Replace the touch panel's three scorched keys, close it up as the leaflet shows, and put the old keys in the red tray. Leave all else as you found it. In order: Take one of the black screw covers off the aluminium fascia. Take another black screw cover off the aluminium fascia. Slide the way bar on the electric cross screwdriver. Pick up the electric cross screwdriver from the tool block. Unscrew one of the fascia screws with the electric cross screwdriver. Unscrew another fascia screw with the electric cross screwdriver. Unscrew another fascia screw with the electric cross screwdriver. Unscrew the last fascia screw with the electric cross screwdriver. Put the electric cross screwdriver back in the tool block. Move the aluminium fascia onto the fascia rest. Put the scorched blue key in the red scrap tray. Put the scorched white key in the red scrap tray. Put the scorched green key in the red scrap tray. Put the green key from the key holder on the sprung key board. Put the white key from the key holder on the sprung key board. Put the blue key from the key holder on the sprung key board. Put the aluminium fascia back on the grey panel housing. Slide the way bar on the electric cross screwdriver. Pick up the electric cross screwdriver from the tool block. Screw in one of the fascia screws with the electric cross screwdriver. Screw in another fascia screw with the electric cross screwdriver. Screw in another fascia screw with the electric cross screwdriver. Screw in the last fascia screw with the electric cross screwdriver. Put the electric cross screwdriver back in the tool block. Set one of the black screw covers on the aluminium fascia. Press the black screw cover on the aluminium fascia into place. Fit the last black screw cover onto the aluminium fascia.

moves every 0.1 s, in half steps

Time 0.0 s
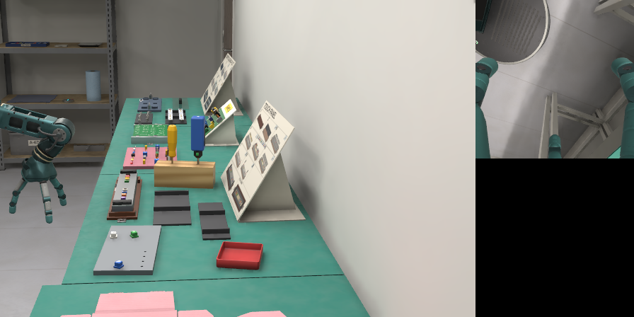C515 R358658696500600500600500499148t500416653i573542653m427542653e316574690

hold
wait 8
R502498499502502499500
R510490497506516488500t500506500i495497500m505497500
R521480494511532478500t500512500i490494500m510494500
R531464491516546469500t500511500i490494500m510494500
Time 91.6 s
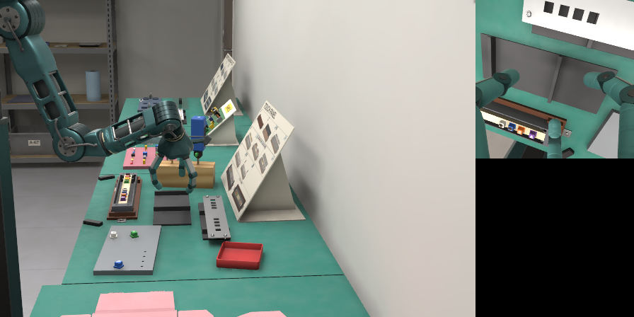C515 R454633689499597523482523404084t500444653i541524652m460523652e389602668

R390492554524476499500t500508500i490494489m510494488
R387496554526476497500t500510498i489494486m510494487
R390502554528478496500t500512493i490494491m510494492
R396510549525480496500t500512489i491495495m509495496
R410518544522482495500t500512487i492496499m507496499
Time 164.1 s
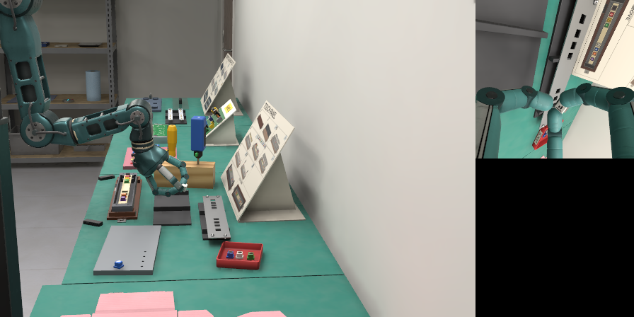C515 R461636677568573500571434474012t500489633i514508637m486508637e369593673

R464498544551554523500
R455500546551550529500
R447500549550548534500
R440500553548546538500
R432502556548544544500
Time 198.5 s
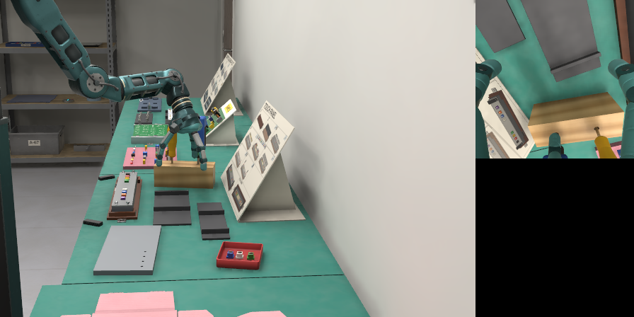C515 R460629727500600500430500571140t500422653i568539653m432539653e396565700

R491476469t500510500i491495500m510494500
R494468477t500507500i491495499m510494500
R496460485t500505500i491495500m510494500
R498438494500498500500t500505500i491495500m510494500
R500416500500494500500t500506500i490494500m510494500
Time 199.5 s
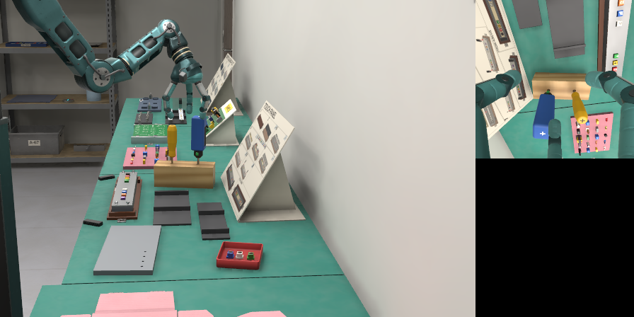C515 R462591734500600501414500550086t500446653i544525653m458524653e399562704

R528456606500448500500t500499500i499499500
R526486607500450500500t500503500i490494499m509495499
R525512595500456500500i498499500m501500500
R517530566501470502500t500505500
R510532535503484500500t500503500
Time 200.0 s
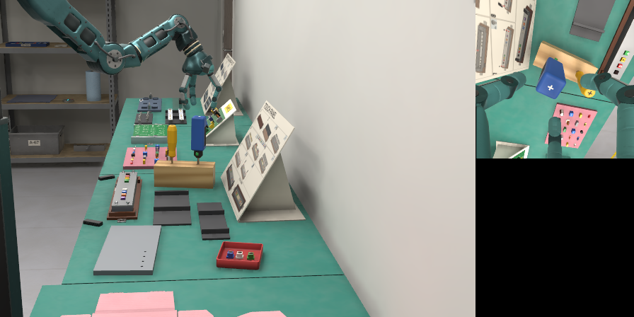C515 R468591757499600499401499516077t500451653i540523653m461523653e405551716

R504524512t500502500
hold
R499502498502500499500
hold
R500504500
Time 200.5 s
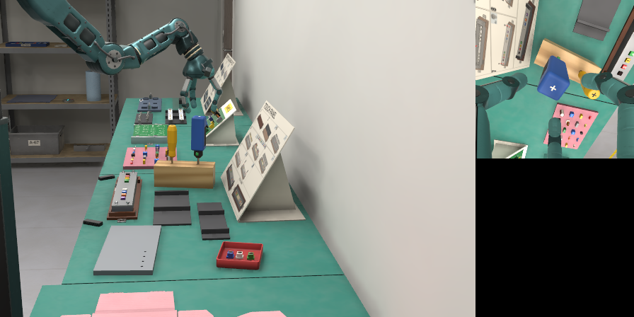C515 R468593757500600500401500515077t500452653i540523653m460523653e405551716

R500522500
R500544500
R500568500499500498500
R499582498
R499592498
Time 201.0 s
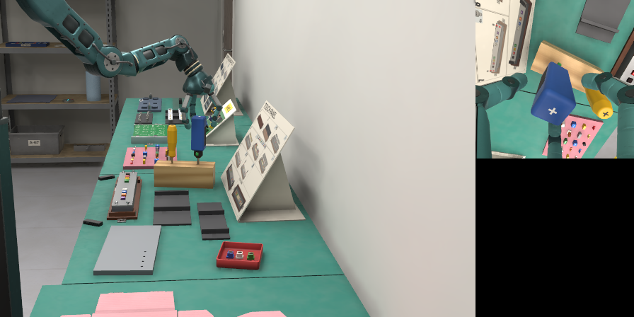C515 R468608757500600499401500515077t500453653i540523653m460523653e403553715

R500590500502500499500
R500574500
R500556500
R502538499
R500524500
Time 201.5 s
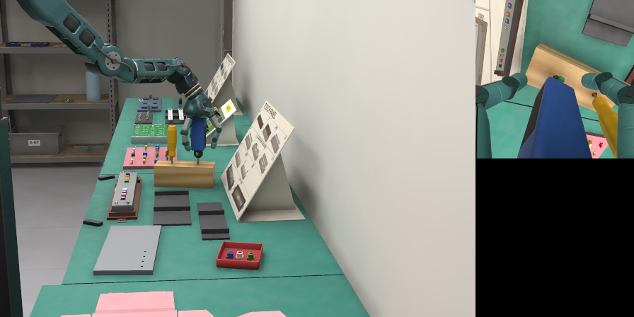C515 R468624757500600500401500515077t500453653i540523653m460523653e404552715

R500510500
hold
hold
Rt500505500i495497500m505497500
hold
Rt500505500
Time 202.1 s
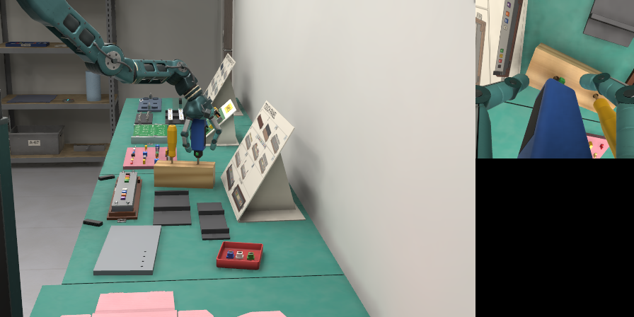C515 R468624757500600500401500515070t500456653i537521653m463521653e404552715

Rt500506500i495497500m505497500
Rt500506500i495497500m505497500
Rt500506500i495497500m505497500
Rt500506500i495497500m505497500
Rt500506500i495497500m505497500
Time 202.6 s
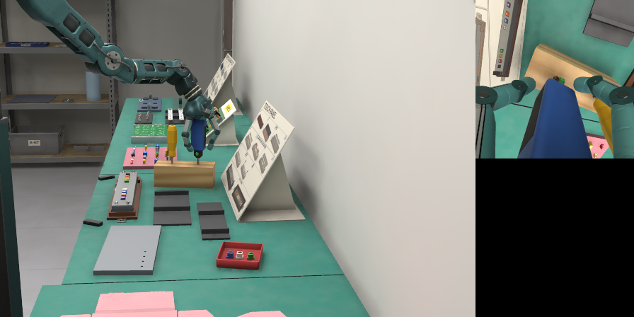C515 R468624757500600500401500515054t500465653i530518653m470518653e404552715

Rt500506500i495497500m505497500
Rt500506500i495497500m501500500
Rt500506499i499499499m500500499
Rt500506499
Rt500501500i497498499m503498499
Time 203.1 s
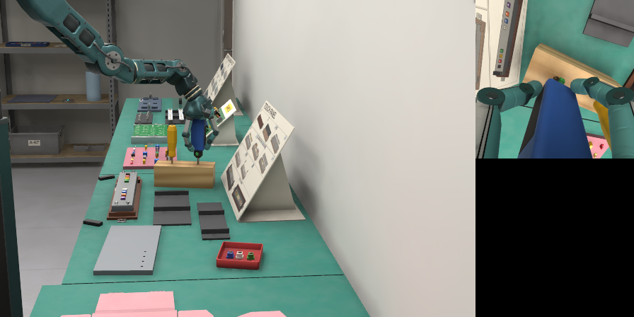C515 R468624757500600500401500515045t500473653i527516653m470517653e404552715

Rt500512495i482490493m518490493
Rt500523489i468482483m532482484
Rt500531483i461477473m540477474
hold
hold
Rt500528484
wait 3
R499484498
R500464500
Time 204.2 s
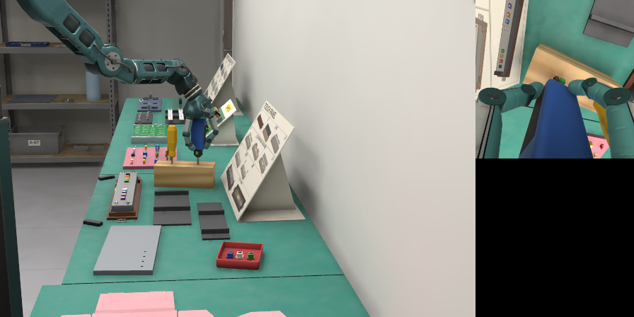C515 R468623757501600500401501515039t500476651i525514652m473516652e404552715

R500436500
R500416500
R499412498
R501424494
R504444476498504501500
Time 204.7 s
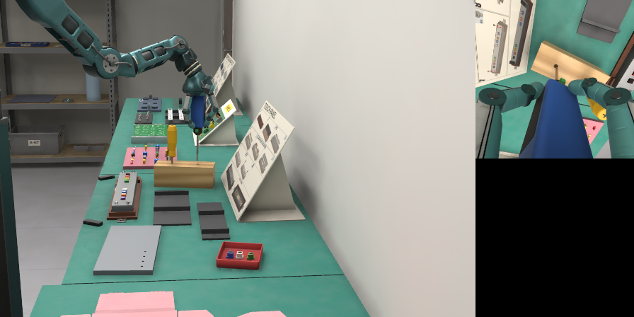C515 R468604757501600500401501515039t500476651i525514652m473516652e403554714

R511462450498510501500
R515476416500516500500
R516482388500520500500
R510488372501524502500i461479474m539479475
R502492368501526502500i461479474m539479475
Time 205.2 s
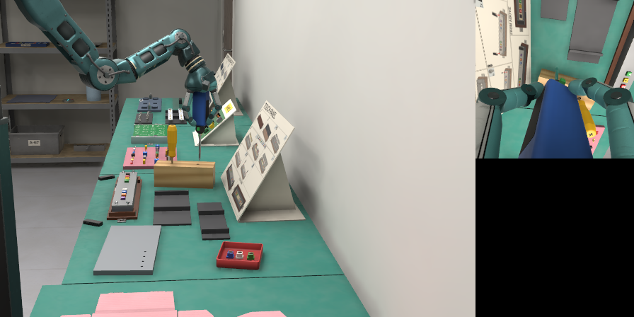C515 R471599732500600501405500531039t500476651i525514652m473516652e402560703

R487500368498528501500i461479474m539479475
R470504373498530501500i461479474m539479475
R451508381498532501500i461479474m539479475
R434510389500530500500i461479474m539479475
R415514399498530501500i461479474m539479475
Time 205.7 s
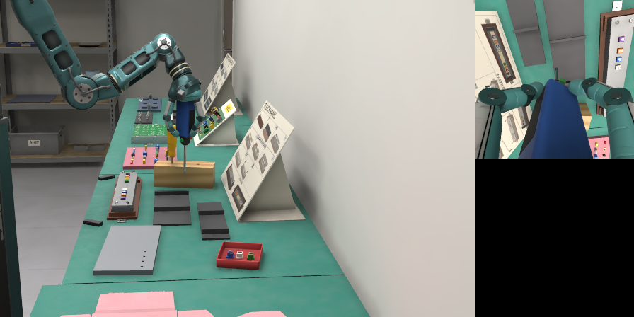C515 R460601701501600501417500555039t500476651i525514652m473516652e392570687

R403516411498530501500i461480474m539479475
R392520425498528501500i461480474m539479475
R388524436498526501500i461480474m539479475
R388530449498524501500i461480474m539479475
R401532459498520501500i461480474m539480475
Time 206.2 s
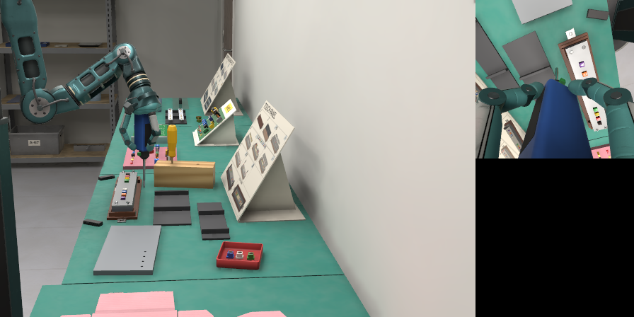C515 R433607684501600501432500573039t500476651i525514652m473516652e367578675

R428532473498514501500i461480474m539480475
R455530485498508501500i461480474m539480475
R479520493i461480474m539480475
Ri461480474m540480475
Ri461480474m540480475
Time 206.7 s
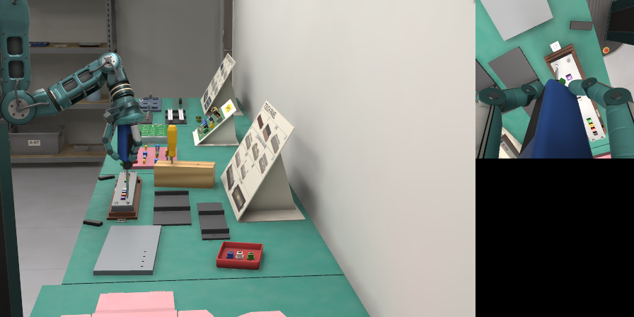C515 R424612681500600500436500576039t500476651i525514652m473516652e355578671

Ri461480474m540480475
Ri461480474m540480475
R502506499i461480474m540480475
R502514499i461480474m540480475
R502516499i461480474m540480475
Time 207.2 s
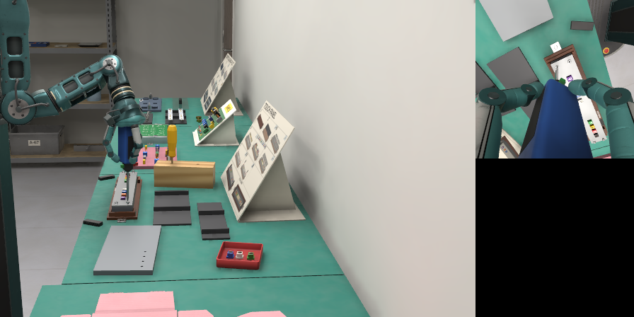C515 R424614680500600500436500577039t500476651i525514652m473516652e355578671

R500514500i461480474m540480475
R500512500i461480474m540480475
R499514498i461480474m540480475
Ri461480474m540480475
R500514500i460481474m540480475
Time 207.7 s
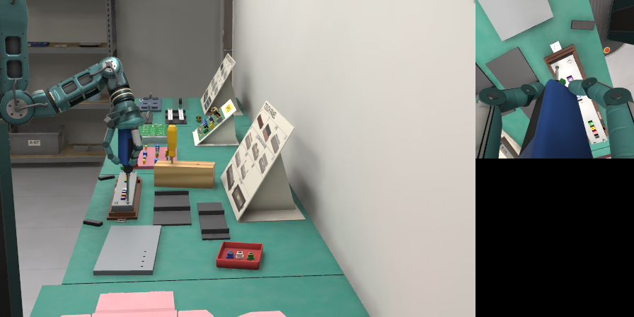C515 R424615680500600501436500576039t500476651i525514652m473516652e355578671

Ri461481474m540480475
Ri460481474m540481475
Ri460481474m540481475
Ri460481474m540481475
Ri460481474m540481475
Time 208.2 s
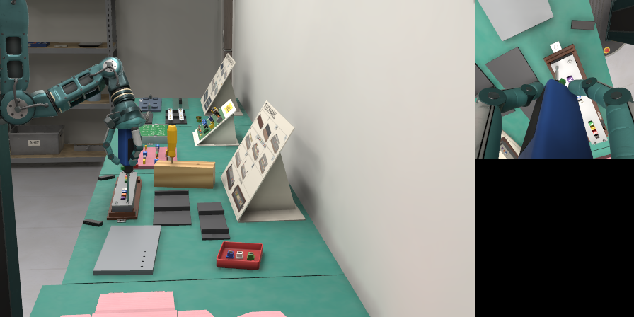C515 R425616680500600501436500576039t500476651i525514652m473516652e355578671

Ri460481474m540481475
Ri460481474m540481475
Ri460481474m540481475
R500514500i460481474m540481475
Rt500527485i460481474m540481475
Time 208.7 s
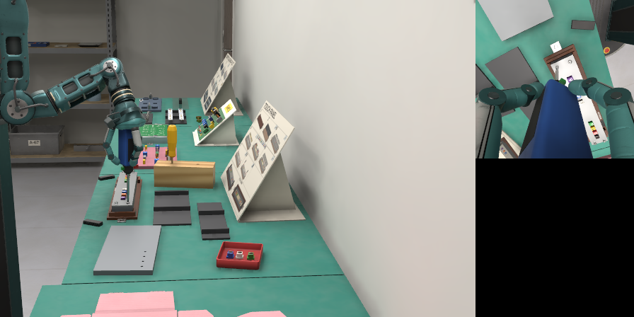C515 R425616680500600501436500576039t500476651i525514652m473516652e355578671

Ri460481474m540481475
R500514500i460481473m540481474
Ri460481473m540481474
R500514500i460481473m540481474
Ri460481473m540481474
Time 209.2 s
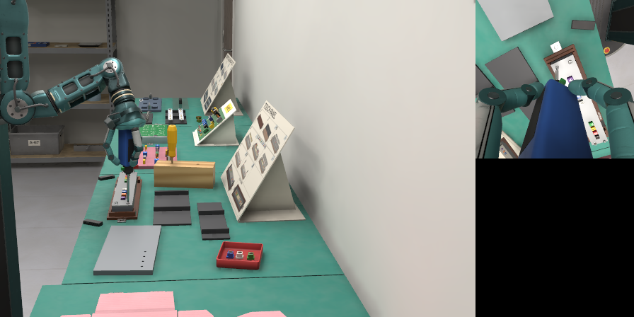C515 R425616680500600501436500576039t500476651i525514652m473516652e355578671

R500514500i460481473m540481474
R500516500i460481473m540481474
Rt500528484i462478474m538478475
hold
hold
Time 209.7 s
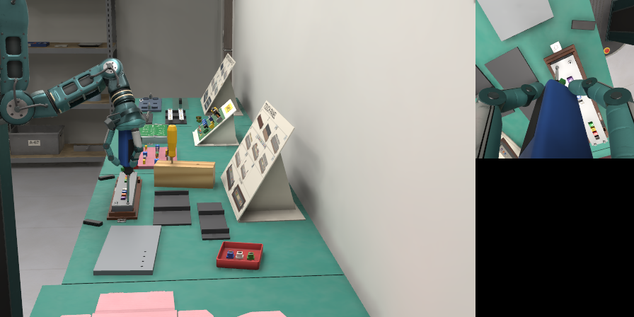C515 R425616680500600501435500576039t500476651i525514652m473516652e355578671

R500516500
hold
hold
hold
hold
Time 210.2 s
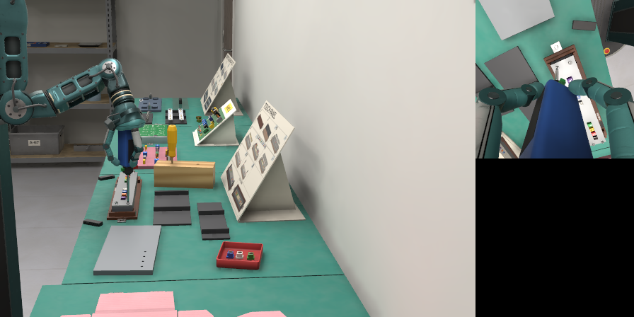C515 R425616680500600501434500575039t500476651i525514652m473515652e354578670

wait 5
R500516500
hold
hold
R500510500
R500504500500500500500
R500502500500492500500
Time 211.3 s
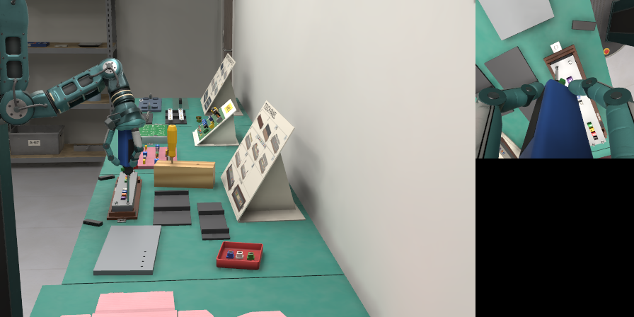C515 R425616681500600501434500575039t500476651i525514652m473516652e354578670

R500498500500488500500
R500490500500492500500
R497482500
R489478499499504498500
R476480499500508500500
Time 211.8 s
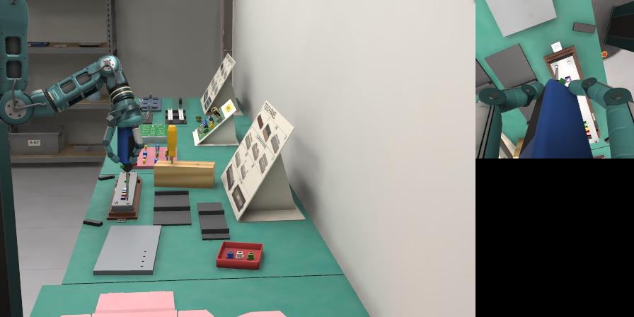C515 R424614680500600500430500572039t500476651i525514652m473516652e353578670

R463490496500512500500
R459500494500512500500
R472508497500508500500
R487512500
R498514501
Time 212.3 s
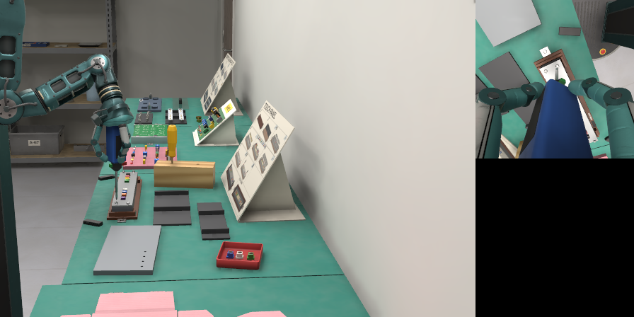C515 R417614680501600501436500577039t500476651i525514652m473516652e348577667

R500514500
R502512499
R500512500
hold
hold
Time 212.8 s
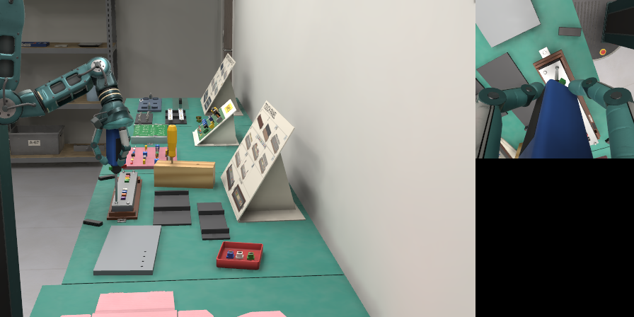C515 R417616680501600500436500577039t500476651i525514652m473516652e348577667

hold
hold
hold
R500512500
hold
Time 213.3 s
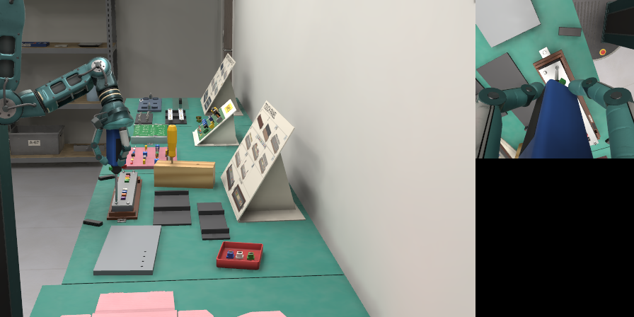C515 R417616680500600500436500577039t500476651i525514652m473516652e348577667

hold
hold
hold
R500512500
hold
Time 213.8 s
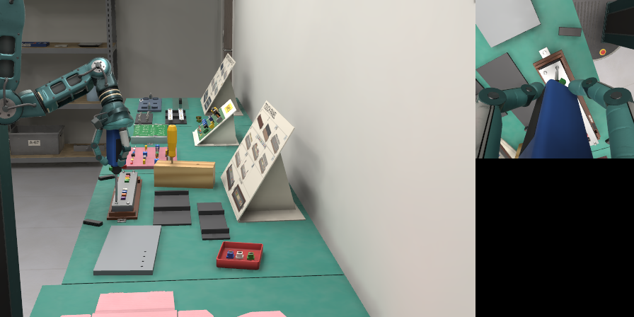C515 R417616680500600500436500577039t500476651i525514652m473516652e348577667

R500514500
hold
hold
R500514500
hold
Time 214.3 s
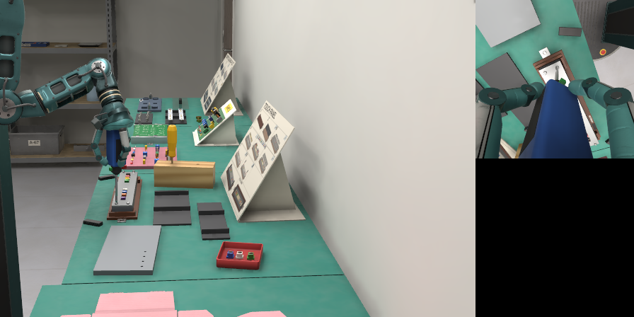C515 R417616680500600500436500577039t500476651i525514652m473516652e348577667

R500516500
hold
hold
R500516500
hold
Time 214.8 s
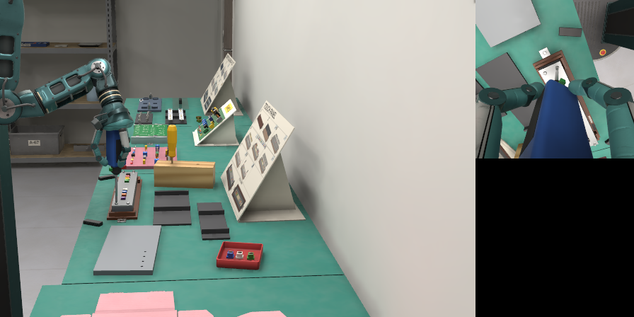C515 R417616680500600501435500576039t500476651i525514652m473515652e347577667

R501518502
hold
hold
R501518502
hold
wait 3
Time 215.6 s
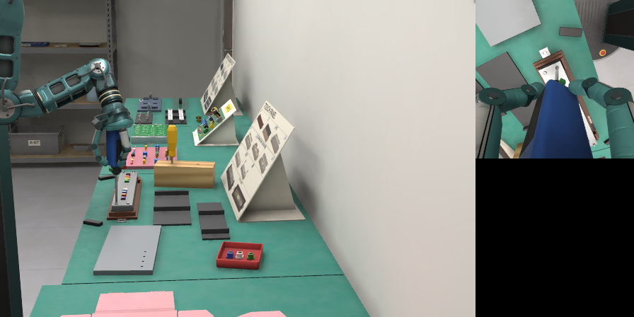C515 R417616680500600501435500576039t500476651i525514652m473515652e347577667

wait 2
R501512502500502500500
R501506502500498500500
R501502502500492500500
R501500502500488500500
R500490500
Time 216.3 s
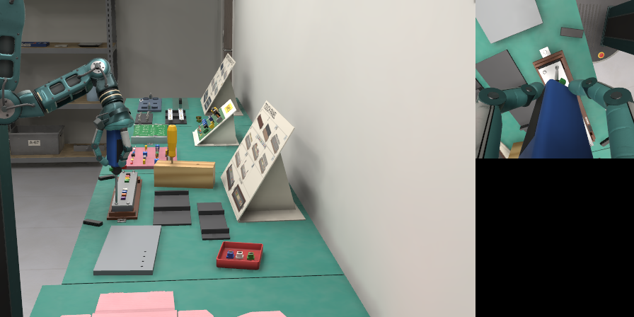C515 R417616680500600500430500572039t500476651i525514652m473516652e347577667

R500480503500496500500
R498466517500490500500
R495460539500480500500
R492462570500466500500
R489468598500454500500
